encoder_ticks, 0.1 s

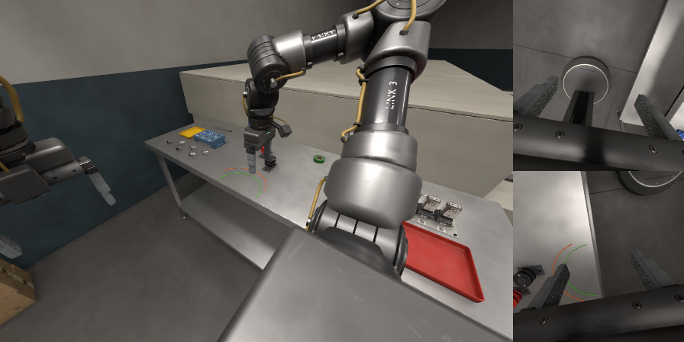R joints -7 131 13 125 -65 34 135, 362 -454 1085, 0 0 -100, -10 100 0, 87. L joints 144 -7 -116 87 -58 55 -172, 456 -31 1165, 0 0 -100, 0 -100 0, 110. Torso joints 686. Camera 101 -70 1397, 47 -65 -60, -81 -58 0
1963,3543,2194,3475,1307,2433,3587,87,3685,1969,724,3040,1394,2672,88,110,686

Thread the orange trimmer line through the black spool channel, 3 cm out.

1939,3526,2155,3435,1315,2402,3328,72,3685,1968,724,3039,1394,2673,87,110,686
